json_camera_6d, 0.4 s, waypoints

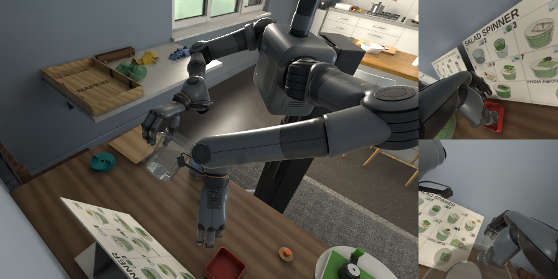R -156 4 710, -32 94 9, -58 -12 -81, 39, tips 17 16 124, 26 72 125, 6 73 125, -14 64 121. L -14 238 608, -10 75 66, -2 -66 75, 38, tips 16 -19 124, 26 -74 124, 6 -74 125, -13 -40 66. Base. Camera 747, 10 -75 -65
{"right": {"position": [-0.156, 0.004, 0.710], "rotation": [0.749, 0.313, -0.583, -0.579, -0.119, -0.807], "gripper": 0.039, "thumb": [0.017, 0.016, 0.124], "index": [0.026, 0.072, 0.125], "middle": [0.006, 0.073, 0.125], "ring": [-0.014, 0.064, 0.121]}, "left": {"position": [-0.014, 0.238, 0.608], "rotation": [-0.995, -0.062, -0.075, -0.015, -0.661, 0.750], "gripper": 0.038, "thumb": [0.016, -0.019, 0.124], "index": [0.026, -0.074, 0.124], "middle": [0.006, -0.074, 0.125], "ring": [-0.013, -0.040, 0.066]}, "base": [0.000, 0.000, 0.000]}

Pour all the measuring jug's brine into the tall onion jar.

{"right": {"position": [-0.152, 0.000, 0.712], "rotation": [0.751, 0.316, -0.580, -0.571, -0.129, -0.811], "gripper": 0.025, "thumb": [0.022, 0.057, 0.110], "index": [0.024, 0.048, 0.117], "middle": [0.006, 0.057, 0.120], "ring": [-0.014, 0.064, 0.121]}, "left": {"position": [-0.014, 0.238, 0.607], "rotation": [-0.995, -0.069, -0.070, -0.007, -0.658, 0.753], "gripper": 0.038, "thumb": [0.017, -0.019, 0.124], "index": [0.026, -0.074, 0.124], "middle": [0.006, -0.074, 0.124], "ring": [-0.013, -0.040, 0.066]}, "base": [0.000, 0.000, 0.000]}
